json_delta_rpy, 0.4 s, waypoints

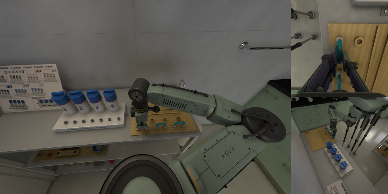R 506 -11 69, 0 -1 -100, 100 0 0, 11. Base. Head -5 45. Camera 237 -7 548, 71 -6 -71, -9 -100 0

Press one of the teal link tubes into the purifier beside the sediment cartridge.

{"arm": {"position": {"x": 0.0, "y": 0.0, "z": 12.0}, "rotation": {"roll": 0.5, "pitch": -0.1, "yaw": 0.0}, "grip": 0.00}, "base": {"forward": 0.1, "left": 0.4, "turn_left": 0.0}}
